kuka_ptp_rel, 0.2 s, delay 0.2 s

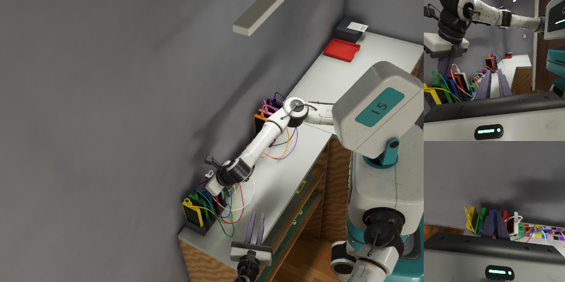R joints 103 -7 -103 60 -114 83 91, 651 19 182, 63 -24 -74, -36 -93 -1, 7. L joints 66 67 -86 99 -2 58 -109, 427 118 187, 0 -100 0, -100 0 0, 19. Torso joints 354. Base. Camera 235 1018 1544, 23 -65 -72, -97 -22 -11

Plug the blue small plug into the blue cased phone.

R: PTP_REL {A1 0.18, A2 0.50, A3 0.25, A4 0.75, A5 0.07, A6 0.04, A7 0.40}
R: GRIP(0.0)
L: PTP_REL {A1 0.03, A2 0.16, A3 0.01, A4 0.35, A5 -0.04, A6 -0.20, A7 -0.02}
